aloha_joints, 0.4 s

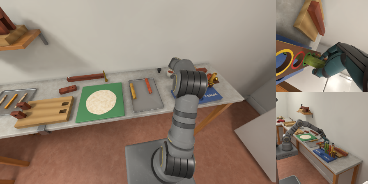R joints 18 34 -3 86 -70 59 42, 470 -330 133, -56 -58 -59, 74 -68 -2, 19, tips 13 17 105, 13 62 106, 6 36 62. Torso joints 522. Base. Head -10 50. Camera 16 145 630, 63 -11 -77, -17 -99 0
[0.309, 0.585, -0.045, 1.509, -1.226, 1.037, 0.739, 0.24, 0.013, 0.017, 0.105, 0.013, 0.062, 0.106, 0.006, 0.036, 0.062, 0.522, 0.000, 0.000, 0.000, -0.173, 0.872]

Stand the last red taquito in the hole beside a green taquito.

[0.314, 0.550, -0.039, 1.486, -1.199, 1.059, 0.677, 0.24, 0.013, 0.017, 0.105, 0.013, 0.062, 0.106, 0.006, 0.036, 0.062, 0.522, 0.000, 0.000, 0.000, -0.171, 0.872]
